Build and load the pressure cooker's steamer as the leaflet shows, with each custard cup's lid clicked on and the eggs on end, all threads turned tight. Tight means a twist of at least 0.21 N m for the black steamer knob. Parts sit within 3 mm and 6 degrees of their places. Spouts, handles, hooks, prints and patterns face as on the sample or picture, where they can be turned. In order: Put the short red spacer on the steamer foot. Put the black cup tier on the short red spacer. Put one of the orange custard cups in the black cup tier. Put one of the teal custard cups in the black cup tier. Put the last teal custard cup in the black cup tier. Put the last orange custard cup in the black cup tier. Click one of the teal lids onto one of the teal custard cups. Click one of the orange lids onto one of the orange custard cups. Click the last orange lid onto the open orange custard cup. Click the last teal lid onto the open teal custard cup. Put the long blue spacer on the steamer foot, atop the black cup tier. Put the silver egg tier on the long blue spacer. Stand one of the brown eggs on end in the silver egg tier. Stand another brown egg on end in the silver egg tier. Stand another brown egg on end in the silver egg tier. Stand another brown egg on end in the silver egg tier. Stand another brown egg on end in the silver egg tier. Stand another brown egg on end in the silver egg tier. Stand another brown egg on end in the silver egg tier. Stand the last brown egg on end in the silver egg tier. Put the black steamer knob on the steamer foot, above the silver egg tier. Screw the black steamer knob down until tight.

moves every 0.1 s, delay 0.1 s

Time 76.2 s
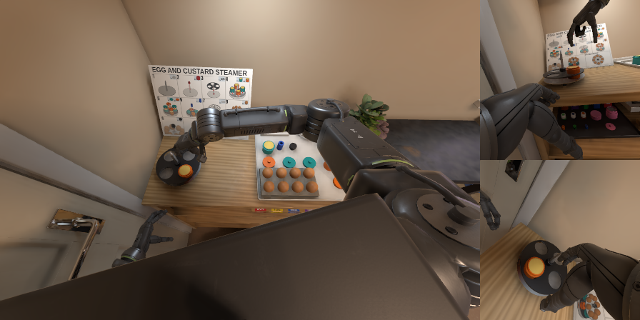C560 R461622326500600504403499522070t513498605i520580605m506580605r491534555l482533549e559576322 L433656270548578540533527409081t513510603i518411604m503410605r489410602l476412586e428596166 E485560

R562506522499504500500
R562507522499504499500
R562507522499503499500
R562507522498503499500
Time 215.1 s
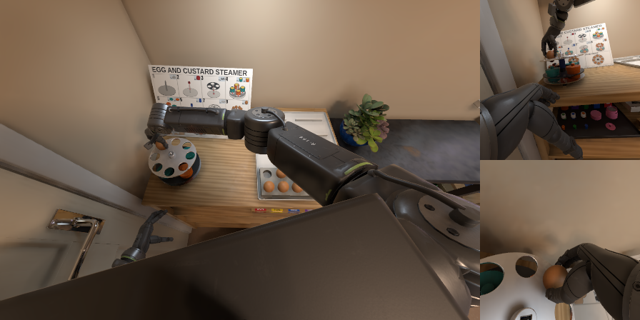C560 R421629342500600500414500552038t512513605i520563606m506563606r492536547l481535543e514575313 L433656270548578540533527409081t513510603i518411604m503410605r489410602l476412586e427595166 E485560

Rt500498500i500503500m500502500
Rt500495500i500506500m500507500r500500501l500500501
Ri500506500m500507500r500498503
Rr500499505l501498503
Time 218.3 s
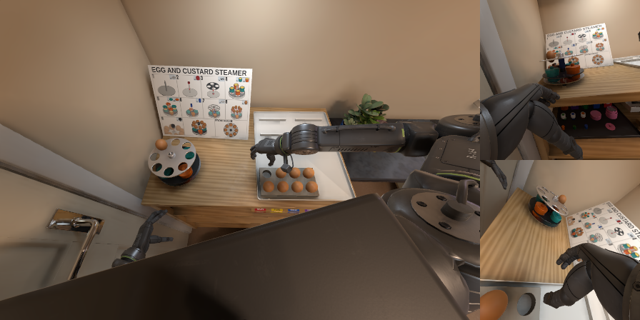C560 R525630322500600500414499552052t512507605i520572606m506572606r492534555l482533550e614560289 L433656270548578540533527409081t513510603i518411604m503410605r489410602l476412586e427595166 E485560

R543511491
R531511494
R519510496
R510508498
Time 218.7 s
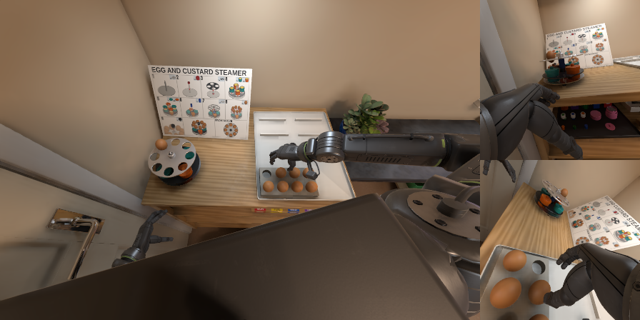C560 R540634320500600500414500552052t512507605i520572606m506572606r492534555l482533550e619556279 L433656270548578541533527409081t513510603i518411604m503410605r489410602l476412586e426595166 E485560

R504505499
hold
hold
hold
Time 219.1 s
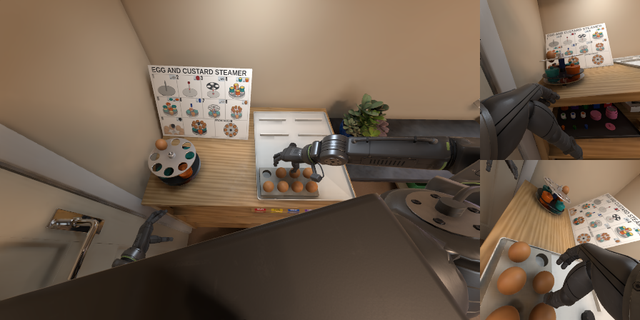C560 R542636319500600500414500552052t512507605i520572606m506572606r492534555l482533550e620556279 L433656270548578540533527409081t513510603i518411604m503410605r489410602l476412586e426595166 E485560

hold
hold
R499500500
R498500500
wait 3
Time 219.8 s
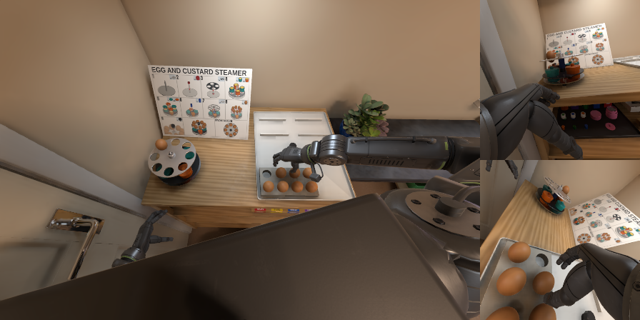C560 R541636319500600500414500552052t512507605i520572606m506572606r492534555l482533550e619556279 L433656270548578540533527409081t513510603i518411604m503410605r489410602l476412586e426595166 E485560

R499509499
R500519498
R500525498
R500525499t500502500i500498500m499497500
R500519500t500504500i500496500m499494500
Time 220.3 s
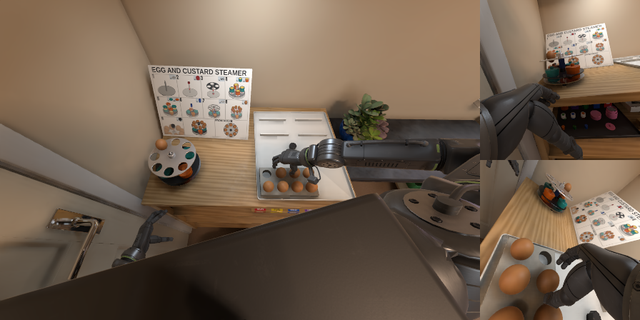C560 R541643319500600500414500552052t512507605i520571606m506571606r492534555l482533550e618559282 L433656270548578540533527409081t513510603i518411604m503410605r489410602l476412586e426595166 E485560

R500513500t500504500i500496500
R500507499t500504500i500495500m500494500
R500503499t500504500i500495500m500494500
Rt500504500i500495500m500494500
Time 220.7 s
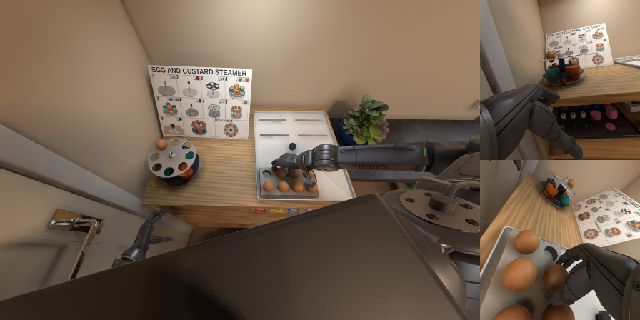C560 R541647319500600500414500552042t512511605i520566606m505565606r492534555l482533550e617561283 L433656270548578540533527409081t513510603i518411604m503410605r489410602l476412586e426595166 E485560

Rt500504500i500494500m500499499
Rt500504500i500499500
Rt500501500i500498500m500497499
Rt501505499i499496499m500494499r500500499
Rt501510498i499493498m500492498r500500497l500500498
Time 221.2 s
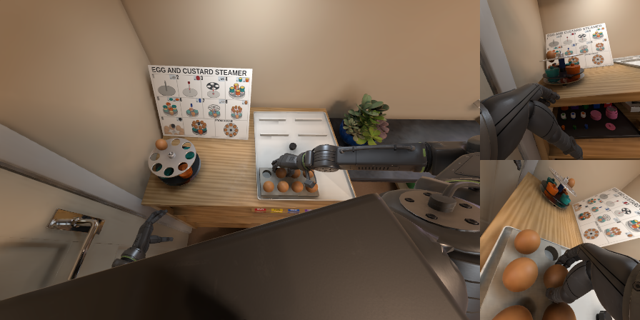C560 R541647319500600500414500552037t512514605i520564606m505564605r492534555l482533550e617561283 L433656270548578540533527409081t513510603i518411604m503410605r489410602l476412586e427595166 E485560

Rt501512498i499492499m500491498
R500495499l501500498
R500485499i499493499r500500498l501500498
R495473499m500493498r500500498
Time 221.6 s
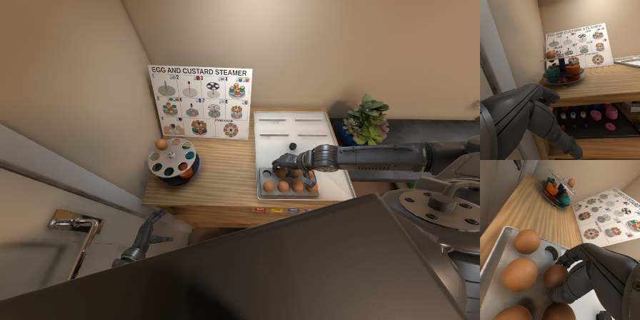C560 R541646319500600500414500552035t513515604i520562606m505562605r492534553l483533548e618560282 L433656270548578540533527409081t513510603i518411604m503410605r489410602l476412586e427595166 E485560

R485462499r500500498l500500498
R470461499500499500500
R456467499500498500500t500512498r499500498l500500498
R444476499e478515537
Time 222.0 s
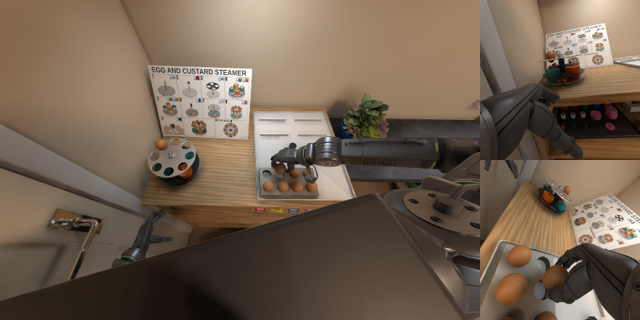C560 R533633319500600500414500551035t513515605i520562605m505562605r492534550l482533545e617559285 L433656270548578541533527409081t513510603i518411604m503410605r489410602l476412586e426595166 E485560

R438483500500498500500e468520546
R436486500i500495499r500501498l500501499e461523548
R436487499501498500500e455522547
R436487498
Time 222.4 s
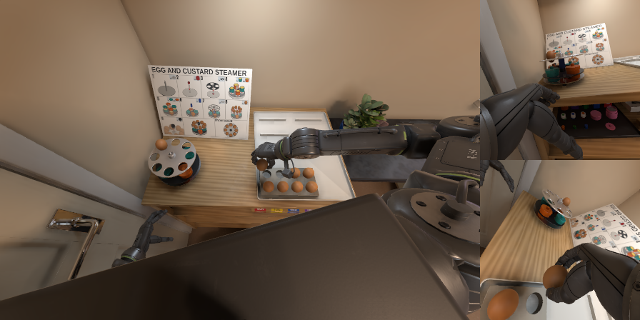C560 R511628319501600500413501549035t512515605i520562605m505562605r492534548l482534544e604567300 L433656270548578540533527409081t513510603i518411604m503410605r489410602l476412586e427595166 E485560

R436487498501498501500
R436487498
R437487498500498501500
R437487498e438508529
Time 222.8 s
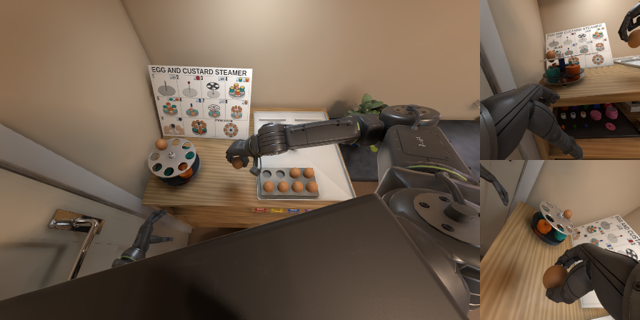C560 R492624319500600500412500548035t512515605i520562605m505562605r492535548l482534544e584573314 L433656270548578540533527409081t513510603i518411604m503410605r489410602l476412586e427595166 E485560

R437488498e436504525
R437487498501498500500
R437487498
R440488498500498501500
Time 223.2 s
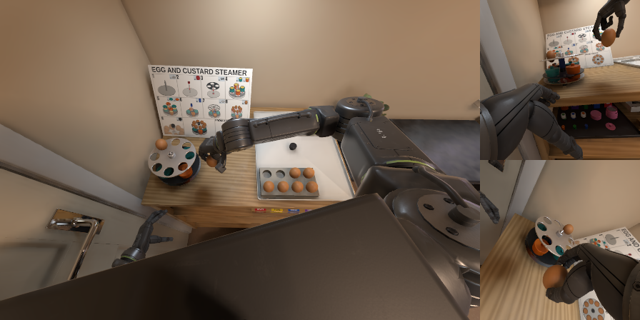C560 R467619318501600500411501546035t512515605i520562605m505562605r492535548l482534544e562574322 L433656270548578540533527409081t513510603i518411604m503410605r489410602l476412586e427595166 E485560

R446490498
R455493499500499501500
R465497499501499501500
R476501500
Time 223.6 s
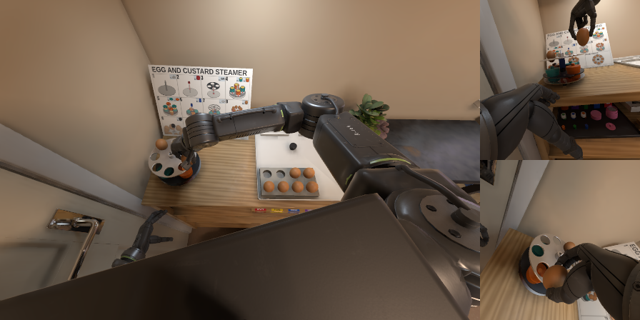C560 R451617318501600500410501544035t512515605i520562605m505562605r492535548l482534544e545574323 L433656270548578540533527409081t513510603i518411604m503410605r489410602l476412586e427595166 E485560

R487504500
R495504500
hold
hold
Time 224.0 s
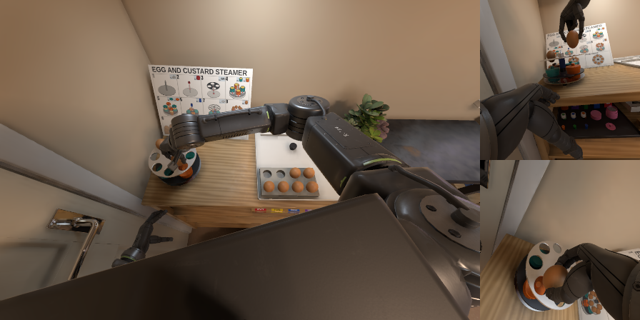C560 R445618318500600500410500544035t512515605i520562605m505562605r492535548l482534544e541575322 L433656270548578540533527409081t513510603i518411604m503410605r489410602l476412586e427595166 E485560

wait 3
R502499499
R503499499
hold
hold
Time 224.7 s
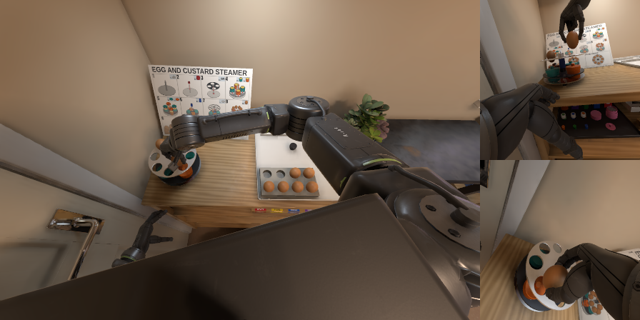C560 R446618318500600500410500544035t512515605i520562605m505562605r492535548l482534544e542575322 L433655270548578540533527409081t513510603i518411604m503410605r489410602l476412586e427595166 E485560

Ri499494499m500494499r500501499l500501499
hold
hold
R501509499e500501499
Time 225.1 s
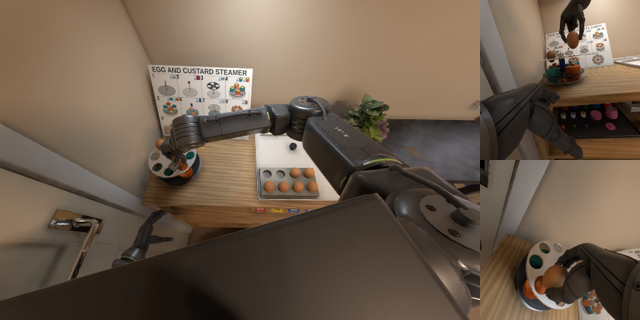C560 R446618318500600500410500544035t512515605i520562605m505562606r492535547l482535543e542575322 L433655270548578540533527409081t513510603i518411604m503410605r489410602l476412586e427595166 E485560

R501518499
R501524499
R501523500
R501518500
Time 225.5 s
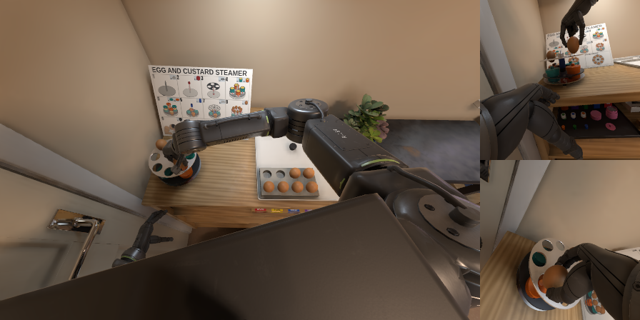C560 R446625318500600500410500544035t512515605i520562605m505562606r492535547l482535543e542578321 L433656270548578540533527409081t513510603i518411604m503410605r489410602l476412586e427595166 E485560

R502513499t501509498i499496499m500495499r500501500
R502507499t500503500i500499500m500498500r500501500
Rt500499500i500501500m500501500r500499500
Rt500499500i500501500m500501500r500499500
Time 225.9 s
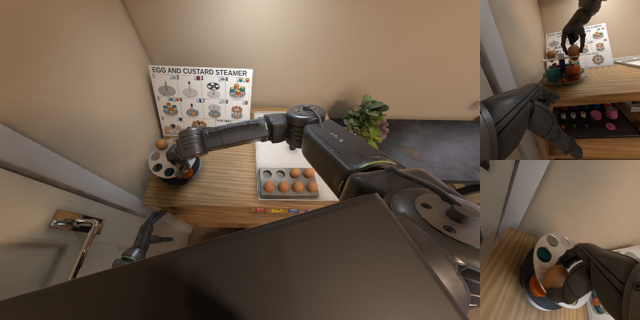C560 R446629318500600500410500544036t512514605i520563605m505563606r492536547l482535543e542580320 L433656270548578540533527409081t513510603i518411604m503410605r489410602l476412586e427595166 E485560

Rt500498500i500502500m500502500
Rt500498500i500502500m500502500
Rt500495500i500505500m500506500r500500501l500500501
Rt500495500i500507500m500507499r500499503
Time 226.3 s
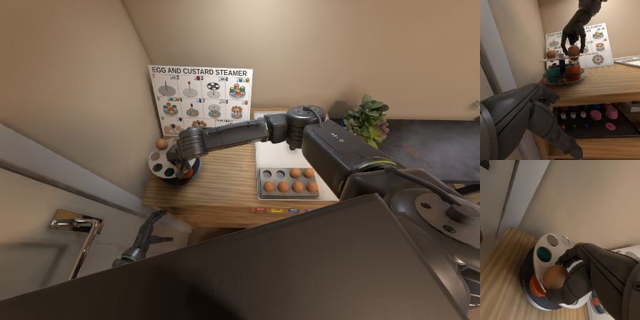C560 R446629318500600500410500544043t512511605i520566605m505566606r492535547l482535543e542580320 L433656270548578540533527409081t513510603i518411604m503410605r489410602l476412586e427595166 E485560

Ri500505500r500499506l500499503
Rl501498505
Rr500499503
Rr500500502l500500503
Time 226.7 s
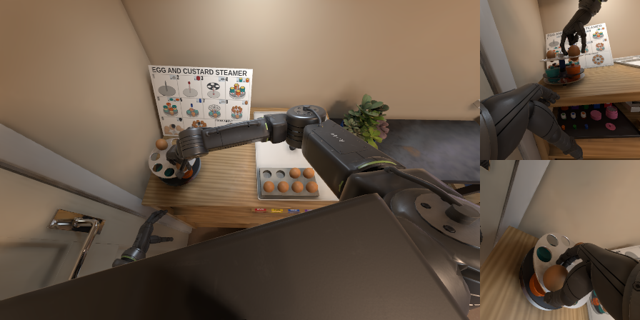C560 R446629318500600500410500544051t512507605i520571605m505572605r492534553l482533547e542580320 L433656270548578540533527409081t513510603i518411604m503410605r489410602l476412586e427595166 E485560

R501498499r500500502l500500501
R501490499l500500502
R502479499i500501500l500500501
R509465500r500500501l500500501
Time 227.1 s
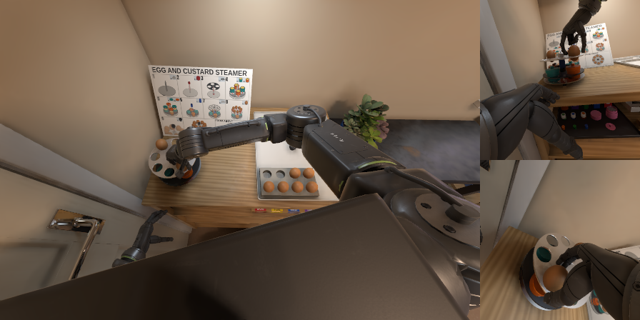C560 R446628318500600500410500544052t512507605i520571605m505572605r492534555l482533549e542579321 L433656270548578540533527409081t513510603i518411604m503410605r489410602l476412586e427595166 E485560

R519459500500501500500
R536468500500502500500e532482508
R552485500500504500500e548489504
R563499500500504500500 Le503502500
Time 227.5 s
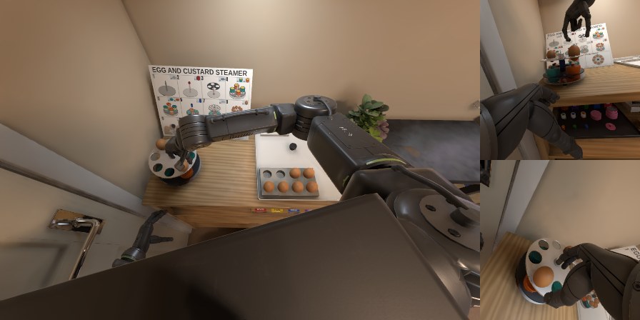C560 R454616318500600501411499545052t512507605i520572605m505572605r492534555l482533550e552573323 L433656270548578541533527409081t513510603i518411604m503410605r489410602l476412586e427595166 E485560

R567507499500505500500
R568511499499505499500
R567513499499504499500
R567513499499504499500
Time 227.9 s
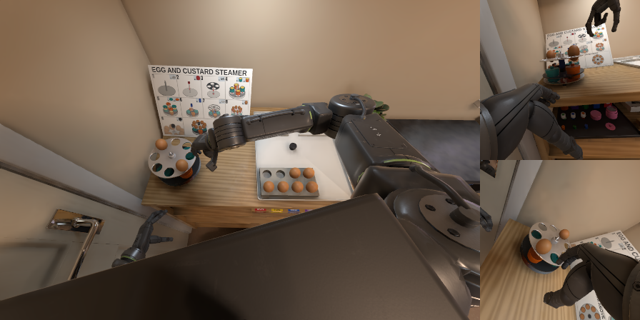C560 R479618318499600501414499551052t512507605i520572605m505572605r492534555l482533550e574573319 L433656270548578540533527409081t513510603i518411604m503410605r489410602l476412586e428596166 E485560

R567513499500504499500
R567513499500505499500
R567513499500505499500e560482461
R567513500499505499500
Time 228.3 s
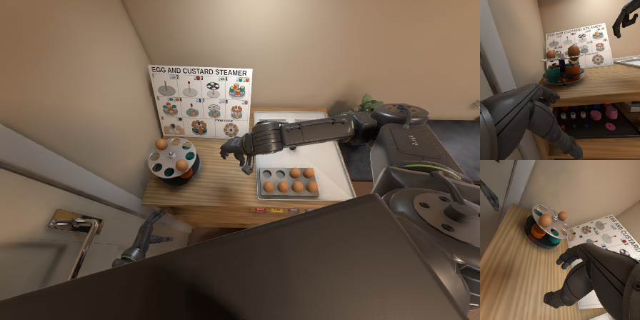C560 R499622319500600501416499555052t512507605i520572605m505572605r492534555l482533550e597570307 L433656270548578540533527409081t513510603i518411604m503410605r489410602l476412586e428596166 E485560

R566512500499504500500
R566512499500504500500
R565512499500504500500
R565512499500505499500
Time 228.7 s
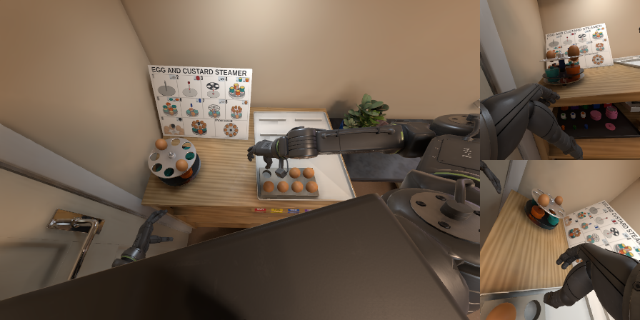C560 R522627319499600501419499559052t512507605i520572605m505572605r492534555l482533550e614561289 L433656270548578540533527409081t513510603i518411604m503410605r489410602l476412586e427596166 E485560

R565512500500505499500
R561512500500504499500
R554512500500503499500
R542512500500503500500
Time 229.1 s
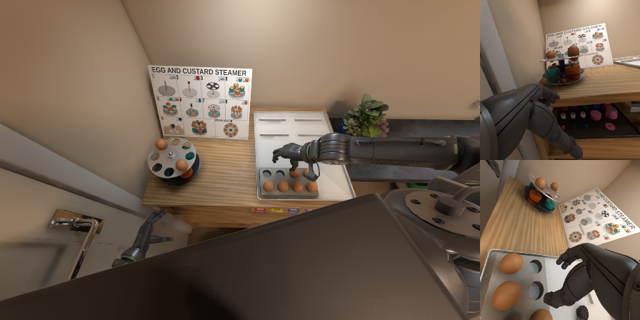C560 R544631319500600501423499563052t512507605i520572605m505572605r492534555l482533550e622551273 L433656270548578541533527409081t513510603i518411604m503410605r489410602l476412586e427596166 E485560

R531512500
R519510500
R510508500499501499500
R503505500
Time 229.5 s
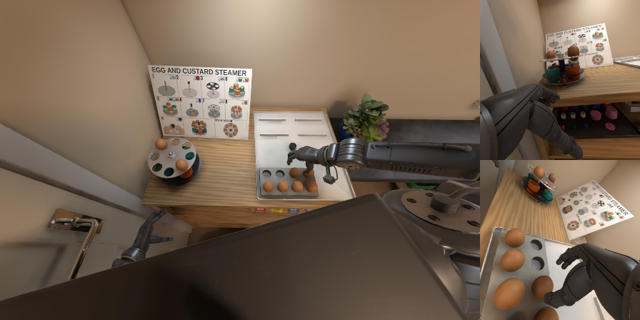C560 R555635319500600501424499565052t512507605i520572605m505572605r492534555l482533550e623549270 L433656270548578541533527409081t513510603i518411604m503410605r489410602l476412586e427596166 E485560

hold
R500501500500500500500
hold
hold
